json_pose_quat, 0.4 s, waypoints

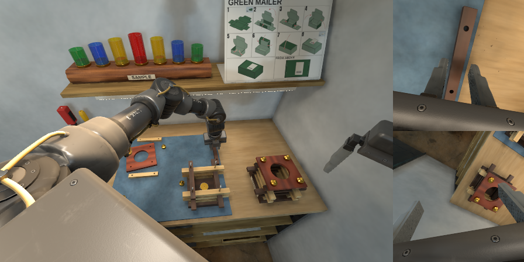R 403 -156 468, 0 0 -100, 20 98 0, 110. L 642 248 57, 16 -1 -99, 59 -80 11, 31. Base. Head 32 46. Camera 118 43 756, 59 37 -72, 53 -85 0
{"right": {"position": [0.403, -0.156, 0.468], "rotation": [0.000, 0.098, 0.995, 0.001], "gripper": 0.110}, "left": {"position": [0.642, 0.248, 0.057], "rotation": [0.031, 0.946, 0.312, 0.076], "gripper": 0.031}, "base": [0.000, 0.000, 0.000], "head": [0.555, 0.800]}

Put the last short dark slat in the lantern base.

{"right": {"position": [0.404, -0.156, 0.468]}, "left": {"position": [0.641, 0.242, 0.024], "rotation": [0.002, 0.950, 0.313, 0.002]}}
